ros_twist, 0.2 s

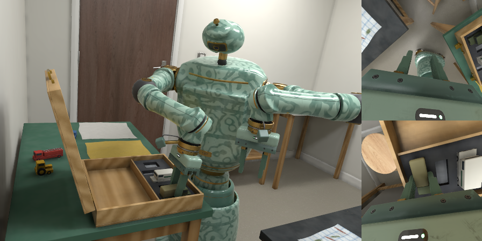R 571 60 50, 14 -11 -98, -61 -79 0, 30. L 482 249 138, 1 0 -100, 4 -100 0, 44. Base. Camera 1248 353 464, -88 -39 -26, -44 89 12

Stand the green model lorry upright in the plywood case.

right_twist: {linear: {x: 0.004, y: 0.002, z: 0.001}, angular: {x: 0.00, y: 0.00, z: 0.00}}
right_gripper: {position: 0.027}
left_twist: {linear: {x: 0.000, y: 0.000, z: 0.000}, angular: {x: 0.00, y: 0.00, z: 0.00}}
left_gripper: {position: 0.044}
cmd_vel: {linear: {x: 0.000, y: 0.000}, angular: {z: 0.00}}
